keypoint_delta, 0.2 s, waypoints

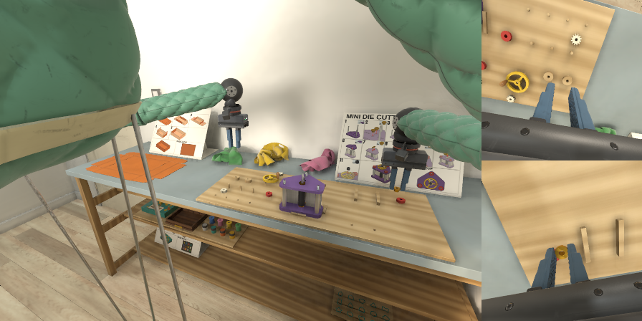R 491 371 667, 0 100 0, -89 0 45, 19. L -39 268 882, 0 100 0, -89 0 45, 23. Base. Camera 458, -2 36 93, 100 5 0

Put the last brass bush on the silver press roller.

R452484506482500508515500492 L500500500 B500500500
